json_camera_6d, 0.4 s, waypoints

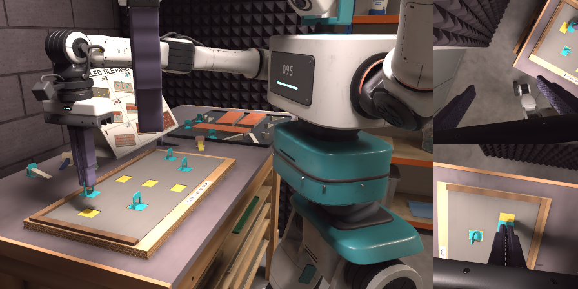R -263 71 704, 2 95 31, -93 -10 35, 3. L -84 -45 416, 0 95 31, -24 -30 92, 128. Base. Camera 1277, -1 -95 -31
{"right": {"position": [-0.263, 0.071, 0.704], "rotation": [-0.364, 0.295, -0.883, -0.931, -0.099, 0.350], "gripper": 0.003}, "left": {"position": [-0.084, -0.045, 0.416], "rotation": [-0.970, 0.079, -0.232, -0.245, -0.295, 0.924], "gripper": 0.128}, "base": [0.000, 0.000, 0.000]}

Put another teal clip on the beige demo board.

{"right": {"position": [-0.267, 0.096, 0.704], "rotation": [-0.376, 0.284, -0.882, -0.927, -0.110, 0.359], "gripper": 0.000}, "left": {"position": [-0.084, -0.045, 0.416], "rotation": [-0.970, 0.079, -0.232, -0.245, -0.296, 0.923], "gripper": 0.128}, "base": [0.000, 0.000, 0.000]}
